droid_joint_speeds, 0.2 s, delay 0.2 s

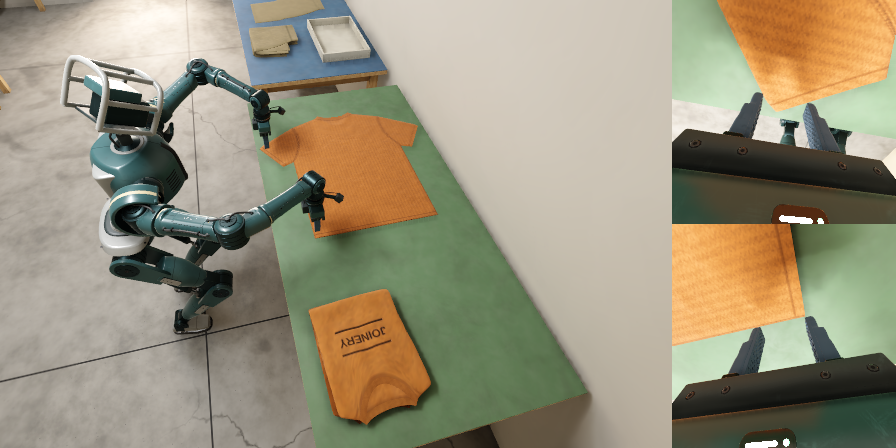R joints 101 35 -102 67 -80 87 -148, 584 -252 861, 2 0 -100, -2 -100 0, 52. L joints 105 49 -105 99 99 -86 47, 476 241 848, 0 1 -100, -2 -100 -1, 52. Torso joints 250. Base. Camera 405 -1059 1943, 18 58 -80, 97 -26 3

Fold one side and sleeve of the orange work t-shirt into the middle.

[-0.02, -0.03, 0.00, -0.03, 0.00, 0.00, -0.03, 0.55, -0.01, 0.00, 0.00, 0.00, -0.01, 0.01, 0.00, 0.55, 0.000, 0.000, 0.000, 0.00]
